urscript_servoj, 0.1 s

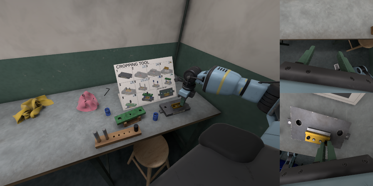R joints 74 77 -57 91 -98 84 -3, 448 -536 65, 0 0 -100, 25 -97 0, 8. L joints 60 74 -35 127 -109 73 20, 461 330 146, 42 -20 -89, -44 -90 0, 68. Torso joints 427. Base. Head -32 39. Camera 176 -45 547, 66 -41 -63, -53 -85 0
servoj([1.2993, 1.3438, -0.9920, 1.5903, -1.7186, 1.4708, -0.0446]) # right
rq_move(236) # right
servoj([1.0485, 1.2964, -0.6103, 2.2173, -1.8951, 1.2719, 0.3490]) # left
rq_move(98) # left
set_torso([0.427])
set_base([0.000, 0.000, 0.0000])
set_head([-0.5578, 0.6823])

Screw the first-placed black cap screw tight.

servoj([1.2878, 1.3404, -0.9770, 1.5955, -1.7225, 1.4755, 0.2231]) # right
rq_move(255) # right
